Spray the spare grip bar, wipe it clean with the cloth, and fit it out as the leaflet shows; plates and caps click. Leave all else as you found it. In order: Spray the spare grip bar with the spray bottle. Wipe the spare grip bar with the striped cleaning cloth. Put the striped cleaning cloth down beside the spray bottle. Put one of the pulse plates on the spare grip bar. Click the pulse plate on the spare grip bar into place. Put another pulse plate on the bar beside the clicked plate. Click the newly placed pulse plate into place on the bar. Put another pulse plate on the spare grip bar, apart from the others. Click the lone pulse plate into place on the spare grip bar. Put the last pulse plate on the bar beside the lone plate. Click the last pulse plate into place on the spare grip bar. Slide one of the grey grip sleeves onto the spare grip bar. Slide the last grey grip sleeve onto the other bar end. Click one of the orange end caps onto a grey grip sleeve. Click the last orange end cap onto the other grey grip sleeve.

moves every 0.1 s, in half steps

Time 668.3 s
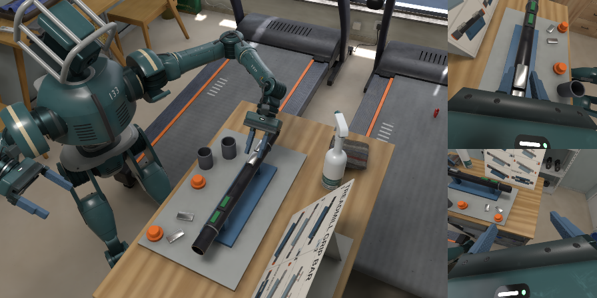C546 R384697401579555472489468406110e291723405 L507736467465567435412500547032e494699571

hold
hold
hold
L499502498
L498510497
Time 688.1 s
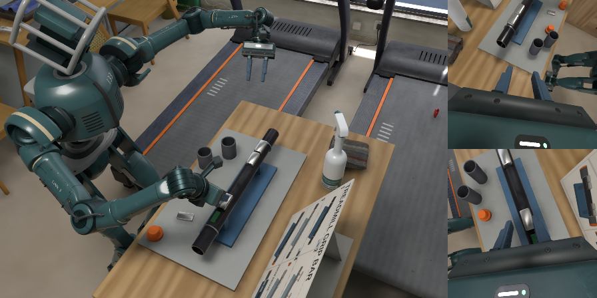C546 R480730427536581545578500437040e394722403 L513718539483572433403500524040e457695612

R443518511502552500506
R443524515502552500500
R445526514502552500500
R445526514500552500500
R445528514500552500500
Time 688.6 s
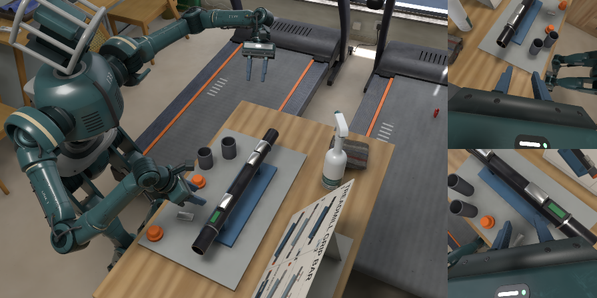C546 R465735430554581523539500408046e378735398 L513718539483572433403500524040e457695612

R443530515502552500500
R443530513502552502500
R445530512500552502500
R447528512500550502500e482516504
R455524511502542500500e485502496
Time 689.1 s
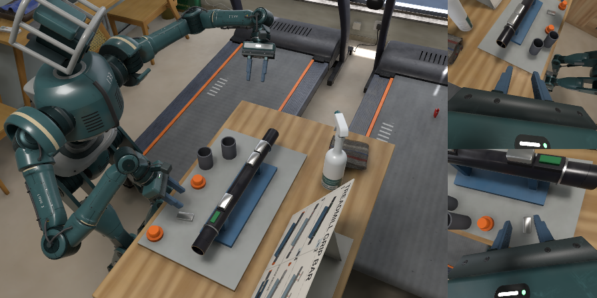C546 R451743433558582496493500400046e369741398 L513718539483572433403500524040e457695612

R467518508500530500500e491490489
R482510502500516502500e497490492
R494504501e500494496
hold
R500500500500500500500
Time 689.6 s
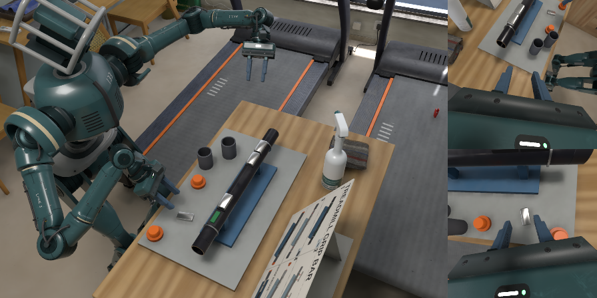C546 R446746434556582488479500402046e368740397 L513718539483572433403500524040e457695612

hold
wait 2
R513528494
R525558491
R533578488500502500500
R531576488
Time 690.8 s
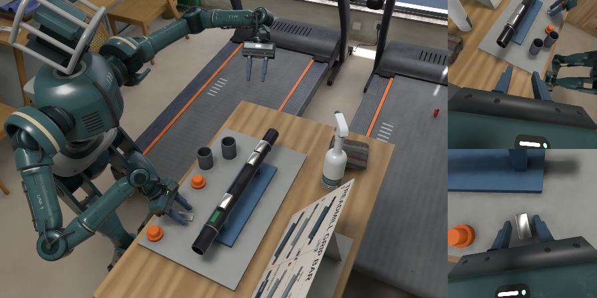C546 R454764431556582487478500403046e364746400 L513718539483572433403500524040e457695612

R500500500500500500469
hold
hold
hold
hold
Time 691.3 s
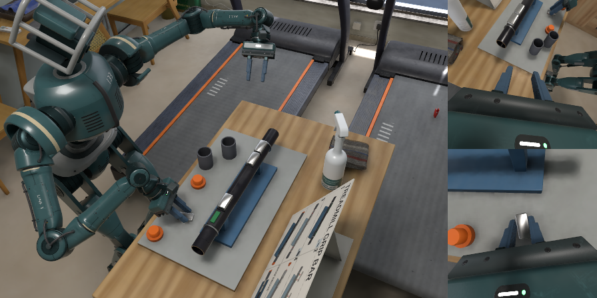C546 R454764431556582487478500403026e364746400 L513718539483572433403500524040e457695612

hold
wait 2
R500466498500496500500
R501434494500488500500
R500418484500470500500
R499422470500454502500
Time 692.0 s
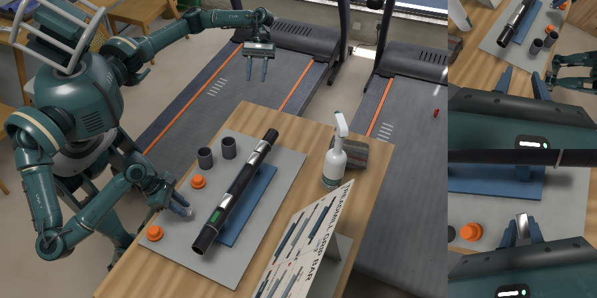C546 R454753430557582493488500401025e366741396 L513718539483572433403500524040e457695612

R497430454500446502500
R496438446500444500500
R499444440500444500500
R507448435500446500500
R521452437500446500500
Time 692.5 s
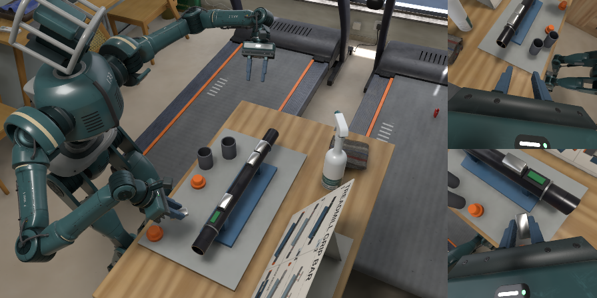C546 R453736416553582521537500407025e361728389 L513718539483572433403500524040e457695612

R536458446498444500500
R554464458498444500500
R565472466498446500500
R567486472498448500500
R564500477498452500500
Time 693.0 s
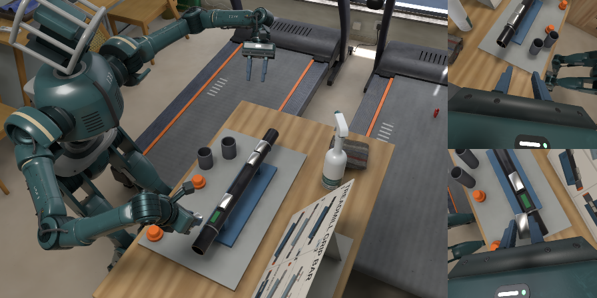C546 R465728406539582543574500433025e381717393 L513718539483572433403500524040e457695612

R543520485498464500500
R521534494498478500500
R506528497498490500500
R502514498
hold
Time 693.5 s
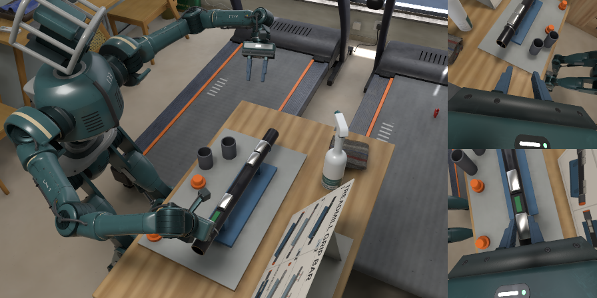C546 R473732403528582551588500452025e391713398 L513718539483572433403500524040e457695612

hold
hold
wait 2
R506500515
R514500535500498500500
R522502552
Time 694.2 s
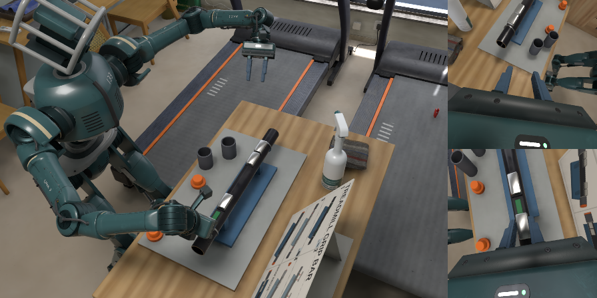C546 R474733405527582551588500452025e391714398 L513718539483572433403500524040e457695612

R525504556
R519512546
R514516531
R506512513500500500500
hold
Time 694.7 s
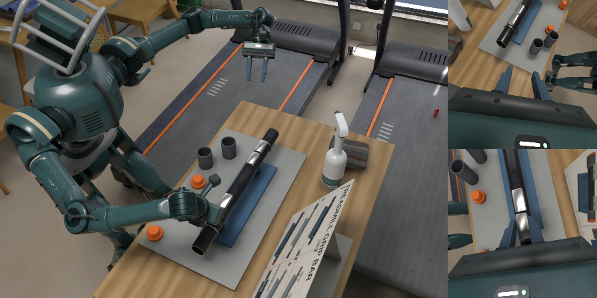C546 R478735416527582551588500453025e394716401 L513718539483572433403500524040e457695612

hold
hold
R500506500
R502514500
R502512498
R500508498500500500510
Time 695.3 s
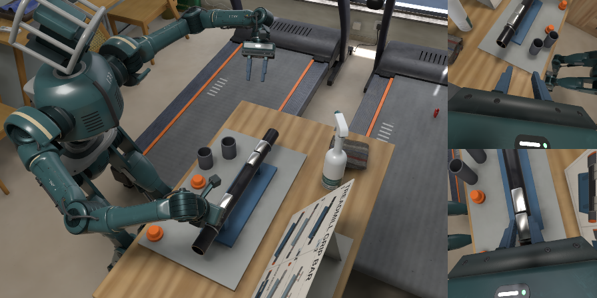C546 R479736417527582551588500453025e394717401 L512718539483572433403500524040e457695612

R500508498500500500507
hold
hold
hold
R500488500
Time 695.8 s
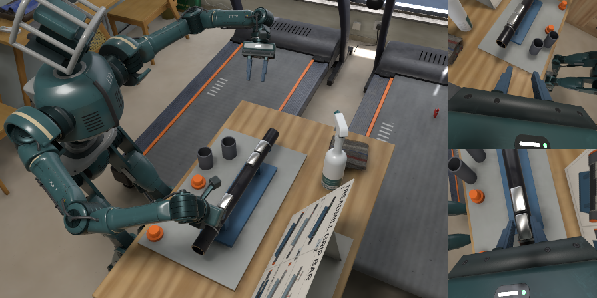C546 R479737416527582551588500453032e394717401 L513718539483572433403500524040e457695612

R500478500e506494503
R500482502
hold
hold
R500500498500500500482
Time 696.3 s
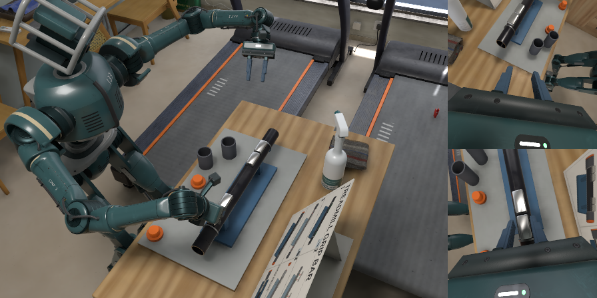C546 R479734416527582551588500453032e395716402 L513718539483572433403500524040e457695612

hold
hold
hold
R500502500
R500512502
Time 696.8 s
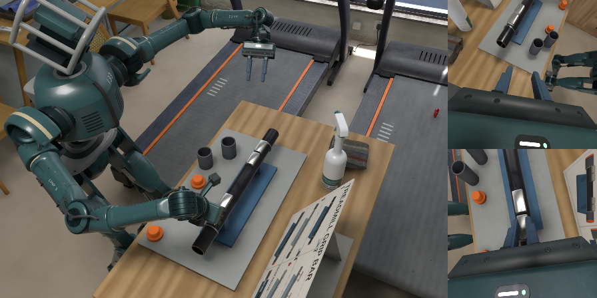C546 R479734416527582551588500453014e395716402 L513718539483572433403500524040e457695612

R502522504
R503528506
R503538508
R505538507
hold
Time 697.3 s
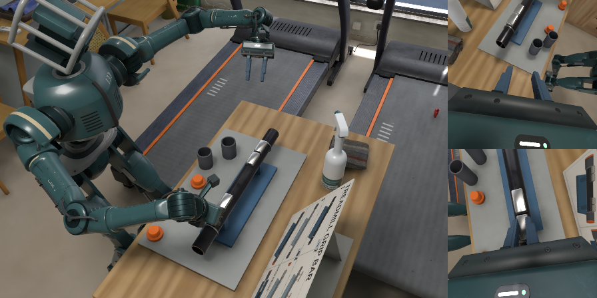C546 R479736417529581551588498453014e394717401 L512717539484572433403500524040e457695612

hold
R503526506
R500514504
R500504500498500504500
R500496500498500502518
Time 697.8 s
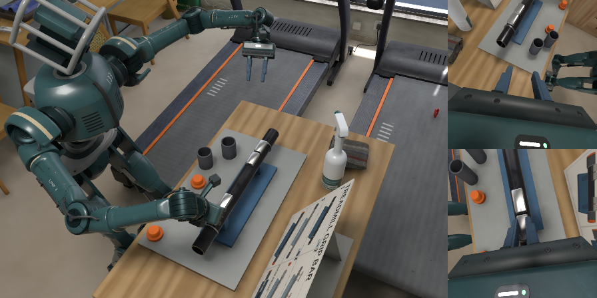C546 R479736417527582550588500453014e394717402 L513718539483572433403500524040e457696612

R500494500
hold
hold
R500502498
R500510500
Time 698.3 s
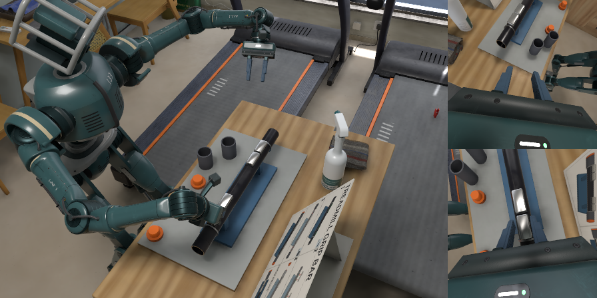C546 R479735416527582550588500453032e395716401 L513718539483572433403500524040e457695612

R500518500
R500514500
hold
R500500500
R500500500500500500483
hold
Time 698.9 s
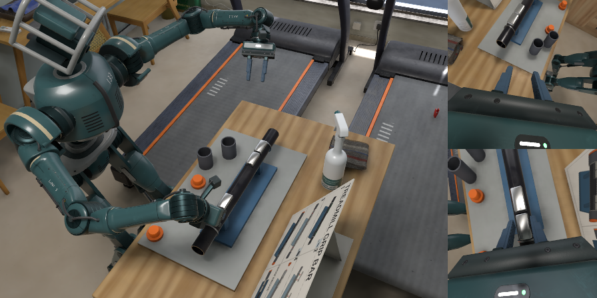C546 R479737416527582550588500453028e394718401 L513718539483572433403500524040e457695612

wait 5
R500496500
R500494500
hold
hold
R500494500500500500515
hold
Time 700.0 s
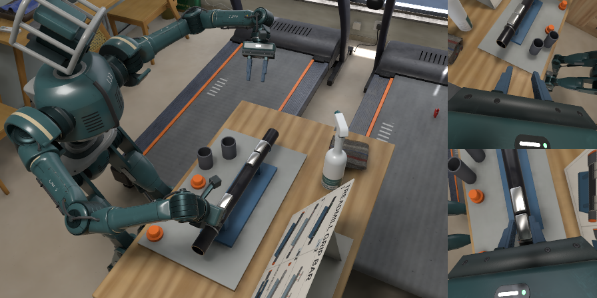C546 R479736416527582550588499453033e394717401 L513718539483572433403500524040e457695612

R498496500
hold
hold
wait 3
R500502500
hold
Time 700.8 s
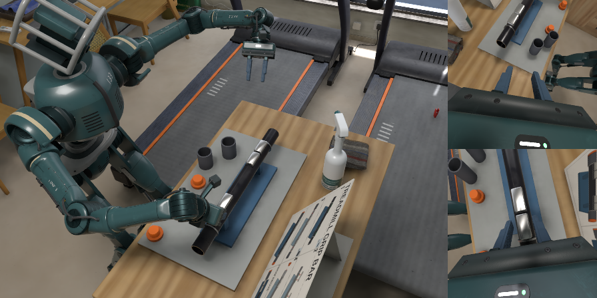C546 R479736416527582550588500453040e394717401 L513718539483572433403500524040e457695612

hold
hold
R493470493502502500500
R486444498502506498500
R476452539504512496500
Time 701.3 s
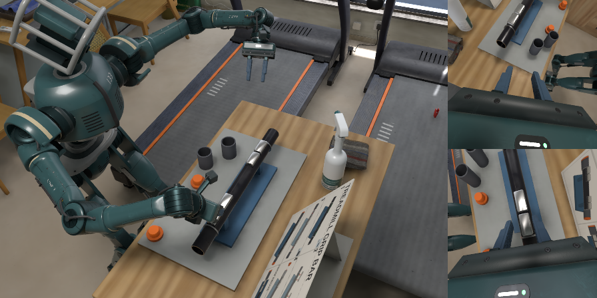C546 R477729416529582550587499450040e393715400 L513718539483572433403500524040e457695612

R468482588506518495540
R465504617507522495500e463562494
R466510623507524493500e470560503
R468516624509524493500
R468518622509524493500
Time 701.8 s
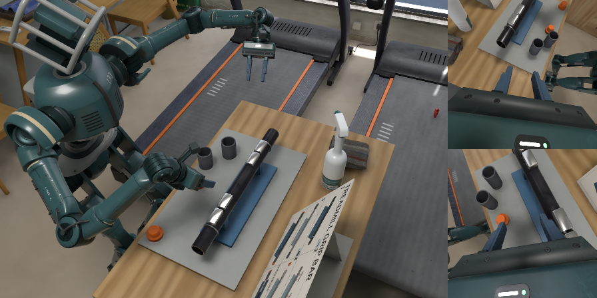C546 R468731446544577546574498433074e385728399 L513718539483572433403500524040e457695612

R468520622507524495500
R468520622507524495500
R470522622507524495500
R469522618509524493500
R475516597507520495500
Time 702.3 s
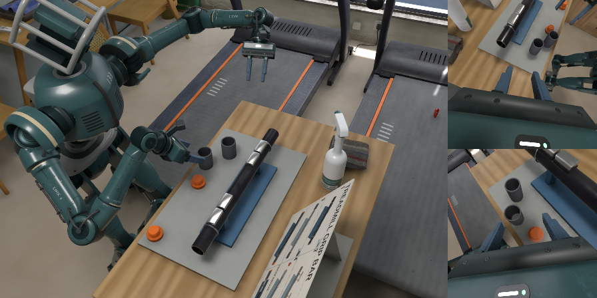C546 R460737477557572539557499418080e387738407 L513718539483572433403500524040e457695612

R480512575506514497500
R489508542502508498500
hold
hold
R500500500
hold
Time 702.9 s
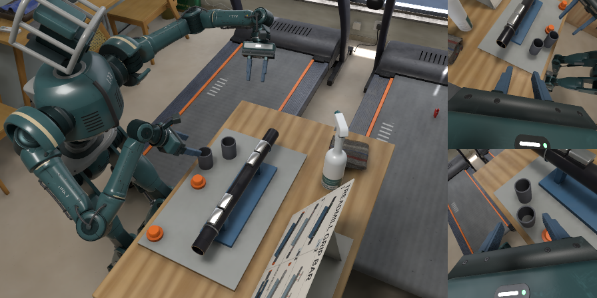C546 R458738484560571537553500415080e391741412 L513718539483572433403500524040e457695612

hold
hold
R519530506
R536564512
R546588519
R547588521
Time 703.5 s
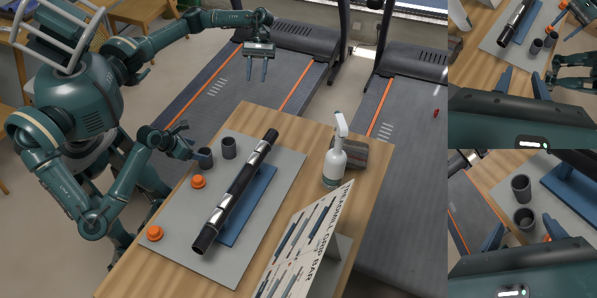C546 R465749486560571537553500415080e389745415 L513718539483572433403500524040e457695612

R536566516
R519536510
R507514505
R502504502
hold
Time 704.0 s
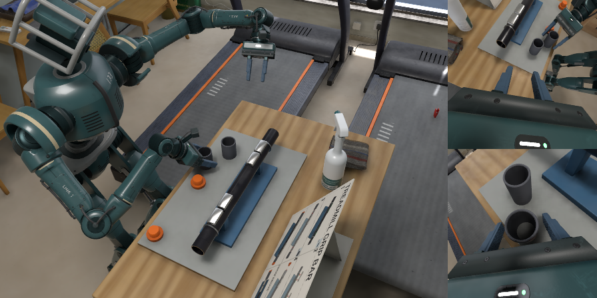C546 R470759489560571537553500415080e389749418 L513718539483572433403500524040e457695612

R500498500502500500460
hold
R500500500500500500500
hold
hold
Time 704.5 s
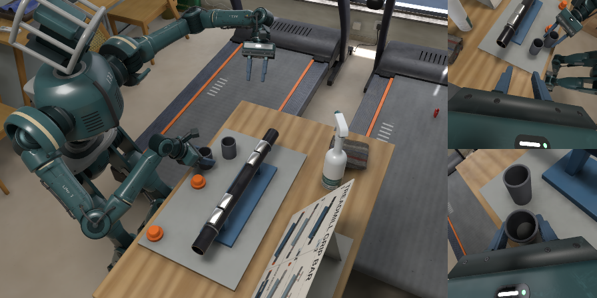C546 R470758489560571537553500415052e389749418 L513718539483572433403500524040e457695612

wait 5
R500498500
hold
hold
hold
R500466498502504502500
R497434492507508505500
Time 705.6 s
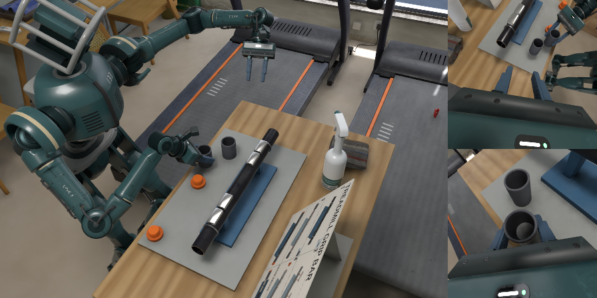C546 R470754489560571537551502414051e390748418 L513718539483572433403500524040e457695612

R489420471516518512500
R480430446522528520500
R473448427527534525500e483496476
R471466421529536525500
R468482415531536525500
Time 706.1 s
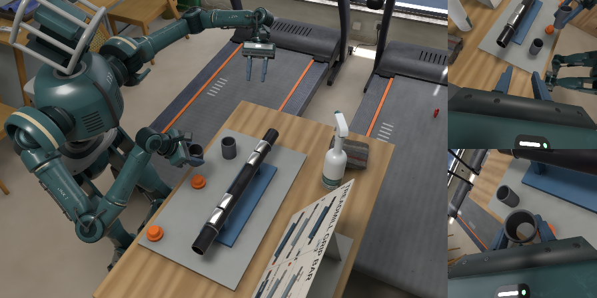C546 R463739473557573538524529407051e389745413 L513718539483572433403500524040e457695612

R468490415531536527500
R468496413531538527500
R468500415529538527500
R470502413529536525500
R472504413529536525500
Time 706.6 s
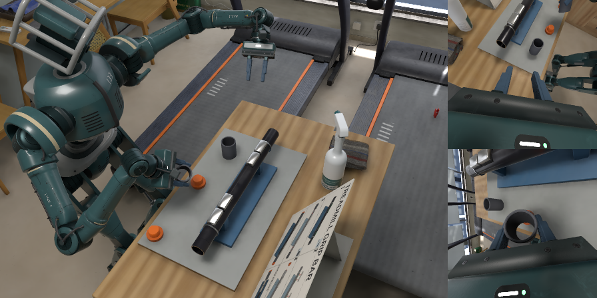C546 R456738453553575540489553416051e375746405 L513718539483572433403500524040e457695612

R476506412531536525500e454506483
R478506412531538525500e460504486
R482506412529538527500
R486508411529536527500
R490508411529536525500
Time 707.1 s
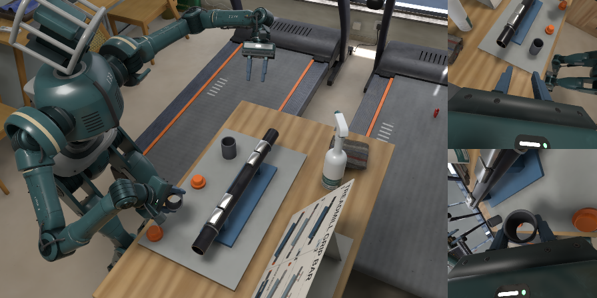C546 R450740427549575545448566447051e365747400 L513718539483572433403500524040e457695612

R492510410529538525500
R496510410529538525500
R498512410529536525500
R502512409529536525500e503488492
R506512411529536525500
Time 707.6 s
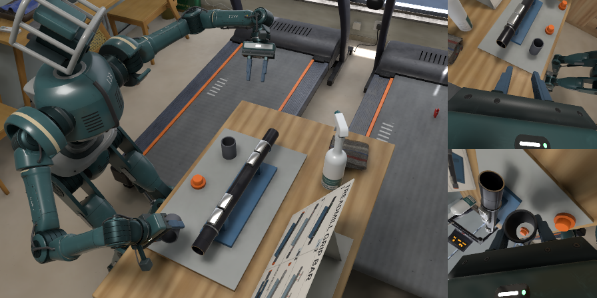C546 R449743404548573549422561487051e362743397 L513718539483572433403500524040e457695612

R508514411529538525500
R510514410529538525500
R512514410529538525500
R514514412527536525500
R518516413525534523500
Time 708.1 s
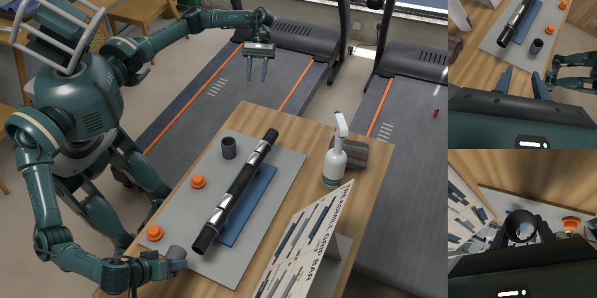C546 R452746381548570553412539528051e368736394 L513718539483572433403500524040e457695612

R524514425522532520500
R526510465516524514500
R527506505511516511500
R520504516505508506500
hold
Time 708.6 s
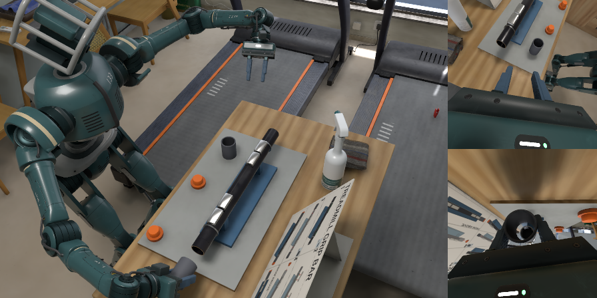C546 R458748375550568554415526546051e376730394 L513718539483572433403500524040e457695612

hold
hold
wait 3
R505494509493500505500
R512488521485500508500
R518486532477500511500
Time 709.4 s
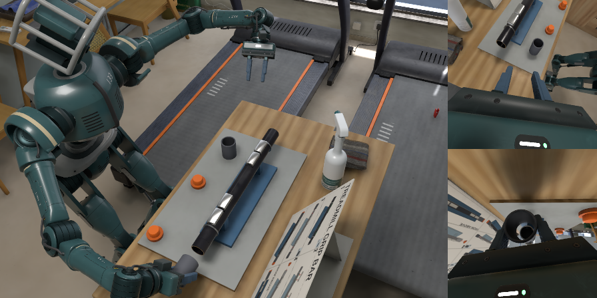C546 R459747377548572550414526544051e376730394 L513718539483572433403500524040e457695612

R520492536477500513500
R518496530485500508500
R512498521
R508500513
R505502511e507510509
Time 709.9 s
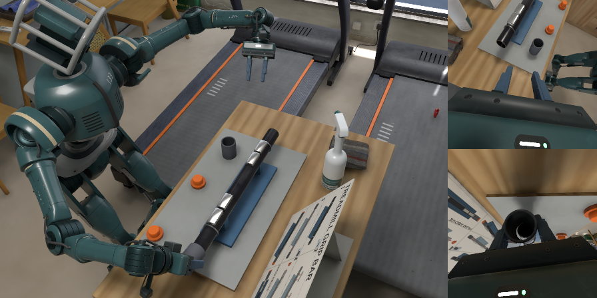C546 R462746384543580541413526542051e378730396 L513718539483572433403500524040e457695612

R503508510504500498500e505512507
R505512509509500495500
R505514511517498492500
R507510511521498490500
R505504511519500490500
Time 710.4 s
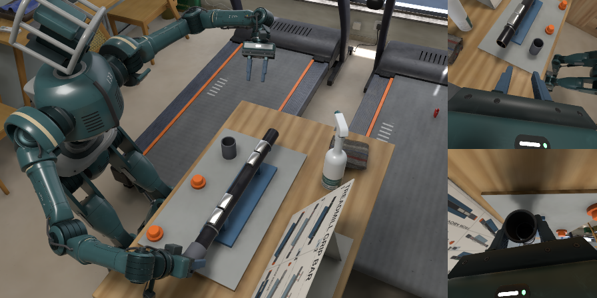C546 R464749386547573549414526544051e378733397 L513718539483572433403500524040e457695612

R506502513515500492500
R505500509
hold
hold
R505498511
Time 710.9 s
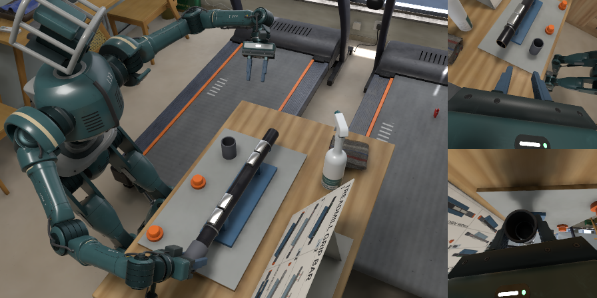C546 R464749388549568554415526545051e378735398 L513718539483572433403500524040e457695612

R513498525
R518498536
R520498538502500498500
R521496540
R518496538
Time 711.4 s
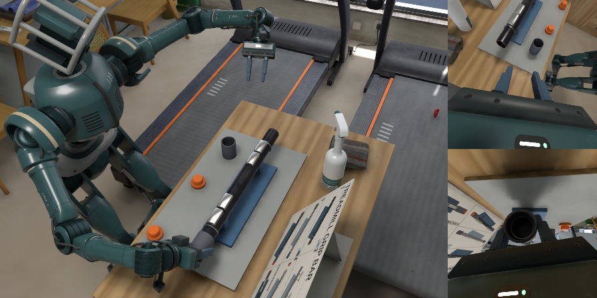C546 R469749396550568554415526546051e380737401 L513718539483572433403500524040e457695612

R516496530
R511496523
hold
R503494510
hold
hold
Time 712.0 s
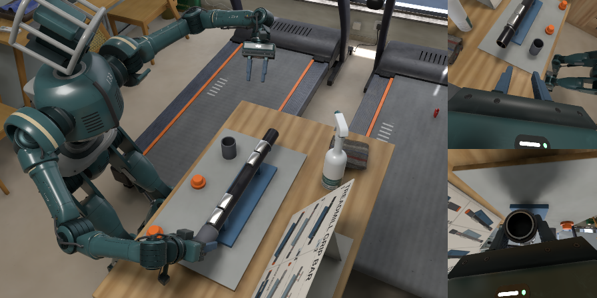C546 R471749400550568554415526546051e381738402 L513718539483572433403500524040e457695612

R503496510500500500521
hold
hold
hold
hold
